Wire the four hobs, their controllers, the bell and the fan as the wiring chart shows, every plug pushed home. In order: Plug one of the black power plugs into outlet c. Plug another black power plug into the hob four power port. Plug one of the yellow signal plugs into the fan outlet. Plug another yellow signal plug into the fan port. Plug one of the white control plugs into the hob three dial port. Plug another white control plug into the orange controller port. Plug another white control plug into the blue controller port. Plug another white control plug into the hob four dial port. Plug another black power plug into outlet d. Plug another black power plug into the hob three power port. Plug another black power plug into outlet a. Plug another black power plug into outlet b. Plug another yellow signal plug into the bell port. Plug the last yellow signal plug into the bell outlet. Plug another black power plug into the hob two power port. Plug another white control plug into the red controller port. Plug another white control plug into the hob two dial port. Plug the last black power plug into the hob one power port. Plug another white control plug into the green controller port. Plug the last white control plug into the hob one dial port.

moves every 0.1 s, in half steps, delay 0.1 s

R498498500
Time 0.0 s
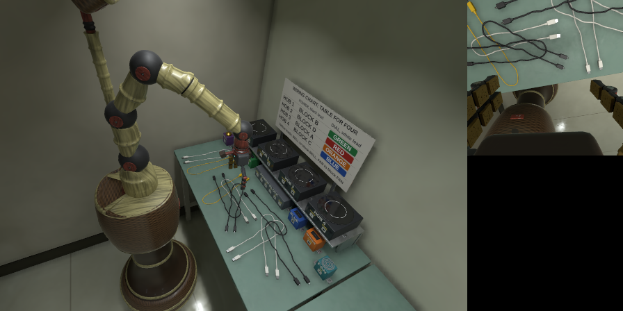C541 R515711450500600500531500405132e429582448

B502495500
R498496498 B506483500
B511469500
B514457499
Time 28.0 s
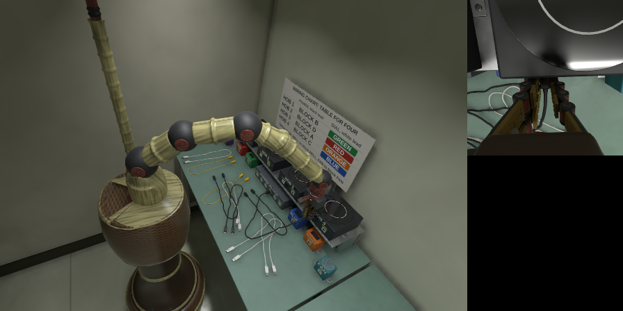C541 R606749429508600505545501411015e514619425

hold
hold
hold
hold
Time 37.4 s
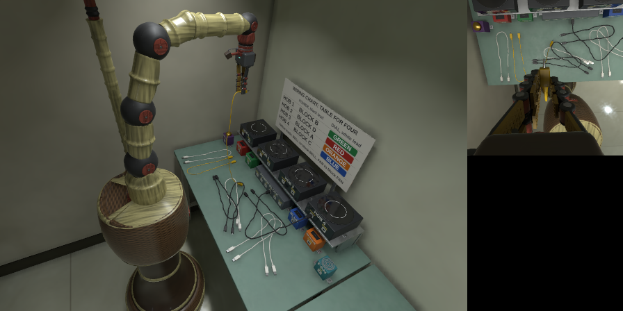C541 R515627517501600501544500410015e437561444

R498428496
R498426496504500496500
R498424496504500496500
R498420496506500496500
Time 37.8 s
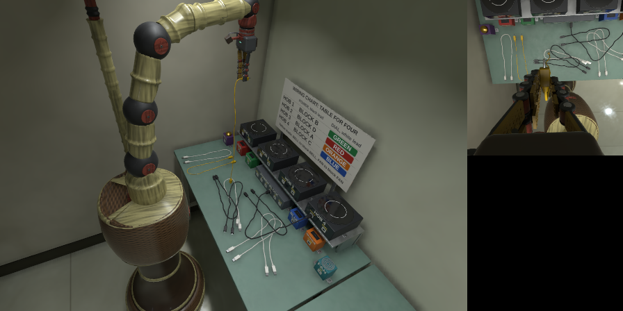C541 R515609517503600503544501410015e437560444

R498414496506500494500
R500408496507500491500
R498408496509500491500
R498416496509500491500
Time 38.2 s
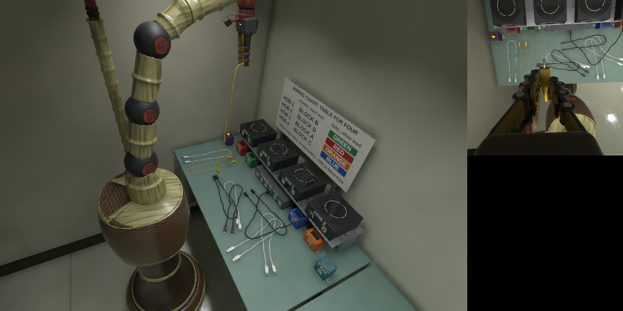C541 R515591517508599508544503410015e437560445

R498436496505500492500
R500456498504500494500
R500478498
hold
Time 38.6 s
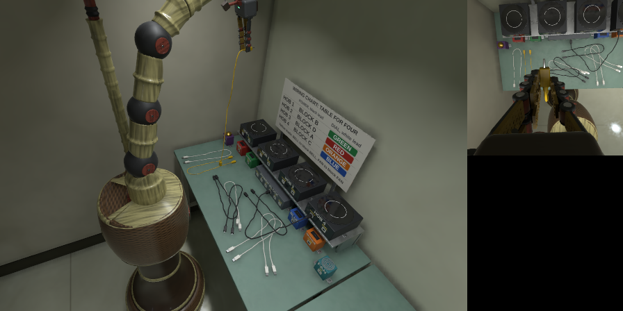C541 R515579517513598512545505411015e438560446

hold
hold
hold
hold
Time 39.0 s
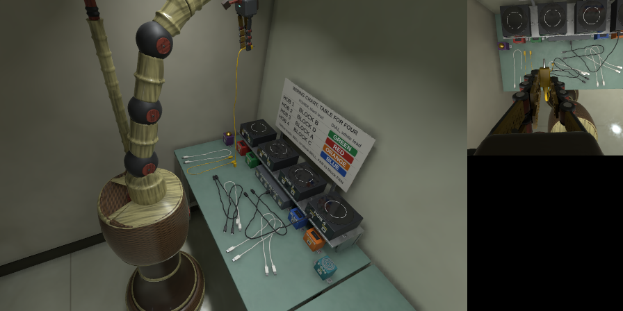C541 R515579518513598512545505411015e438560446

R496496494
hold
hold
hold
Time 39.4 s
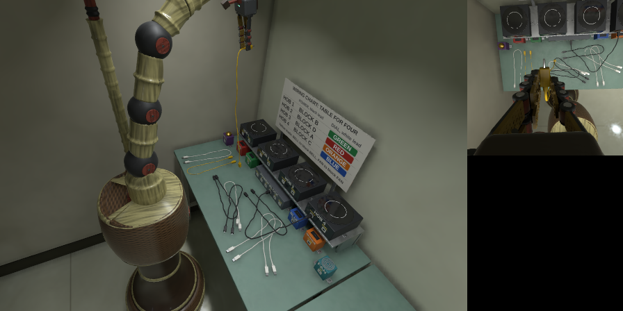C541 R515579517513598512545505411015e438560446

hold
hold
hold
hold
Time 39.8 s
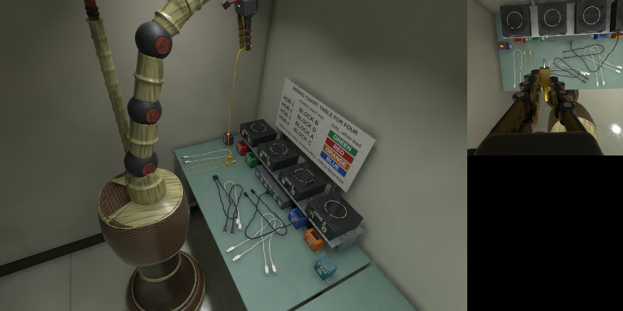C541 R515579517513598512545505411015e438560446

hold
hold
hold
hold
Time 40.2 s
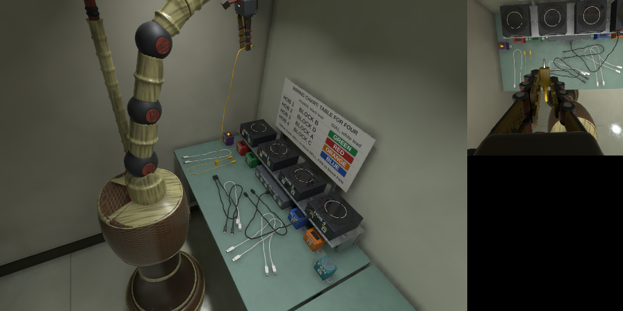C541 R515579517513598512545505411015e438560446

hold
hold
hold
hold
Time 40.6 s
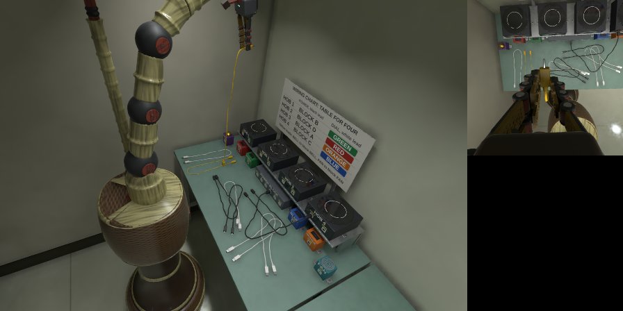C541 R515579517513598512545505411015e438560446

hold
hold
hold
hold
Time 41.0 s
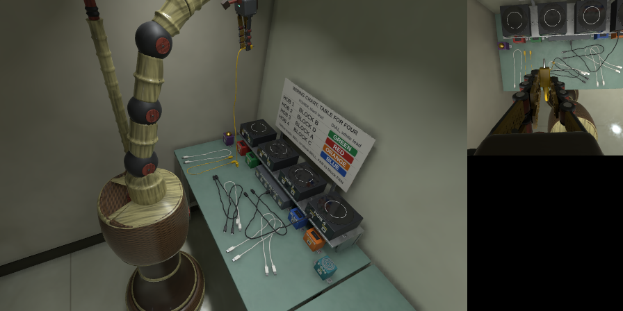C541 R515579517513598512545505411015e438560446

hold
hold
hold
hold
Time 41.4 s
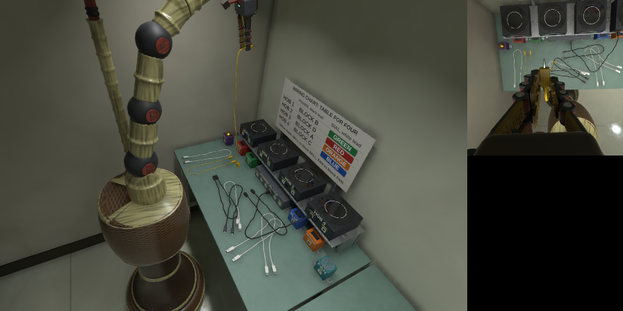C541 R515579517513598512545505411015e438560446

hold
hold
hold
hold
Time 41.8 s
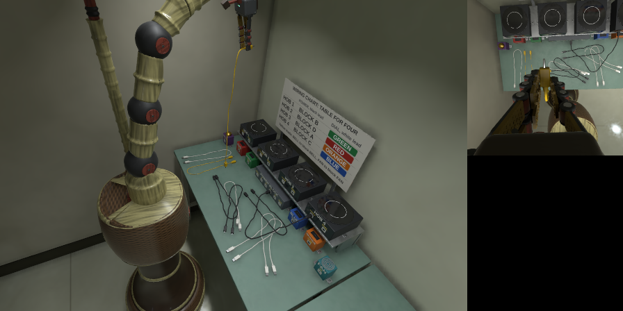C541 R515579517513598512545505411015e438560446

hold
hold
hold
hold
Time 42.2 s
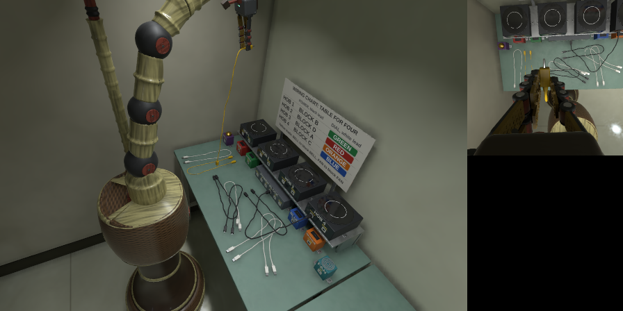C541 R515579517513598512545505411015e438560446

hold
hold
hold
hold
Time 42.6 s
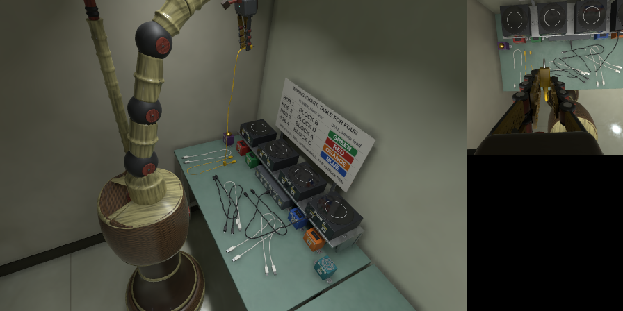C541 R515579517513598512545505411015e438560446

hold
hold
hold
hold
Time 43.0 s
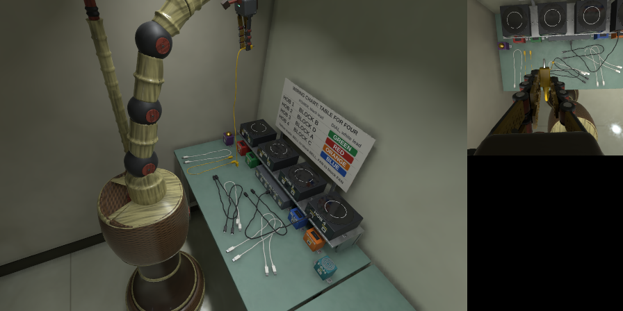C541 R515579517513598512545505411015e438560446

hold
hold
hold
hold
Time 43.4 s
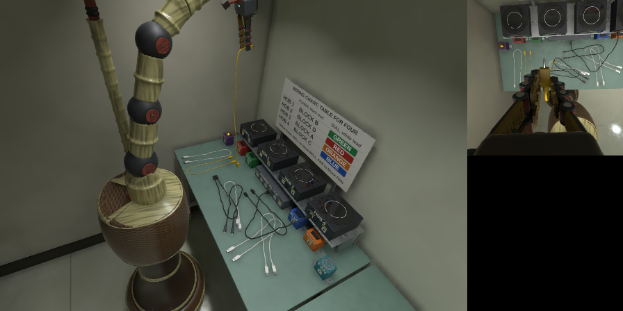C541 R515579517513598512545505411015e438560446

hold
hold
hold
hold
